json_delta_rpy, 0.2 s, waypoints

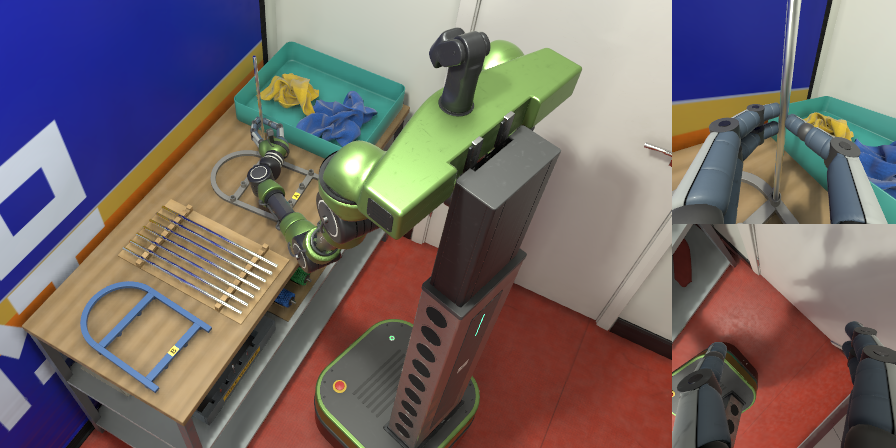R 205 -594 785, 8 -24 -97, -46 -87 18, 126, tips 0 -75 146, 12 74 147, -12 74 147. L 728 -68 975, 91 -41 1, -41 -91 2, 3, tips 0 9 143, 12 -11 146, -12 -11 147. Base. Camera -480 871 2496, 41 -44 -80, -70 -71 3

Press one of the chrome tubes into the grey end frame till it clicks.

{"right": {"position": {"x": 0.0, "y": 0.1, "z": 0.1}}, "left": {"position": {"x": -0.4, "y": -3.3, "z": 0.5}, "rotation": {"roll": 1.1, "pitch": 0.0, "yaw": 0.0}, "grip": 0.00, "thumb": {"thumb_x": 0.0, "thumb_y": -29.1, "thumb_z": -18.1}, "index": {"index_x": 0.0, "index_y": 28.5, "index_z": -16.0}, "middle": {"middle_x": 0.0, "middle_y": 28.5, "middle_z": -16.0}}, "base": {"forward": 0.0, "left": -0.2, "turn_left": 0.0}}
